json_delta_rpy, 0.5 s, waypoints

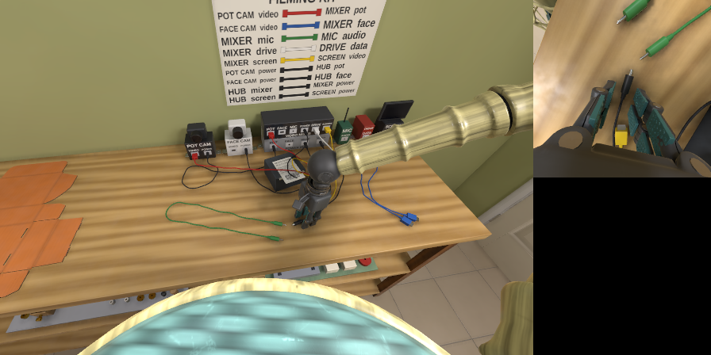R 509 -106 20, -4 7 -100, 89 46 0, 33. Base. Head 3 48. Camera 128 4 636, 67 3 -75, 5 -100 0

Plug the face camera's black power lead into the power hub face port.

{"arm": {"position": {"x": 0.7, "y": 0.4, "z": -2.3}, "rotation": {"roll": 0.2, "pitch": 0.4, "yaw": 0.0}, "grip": 0.00}}
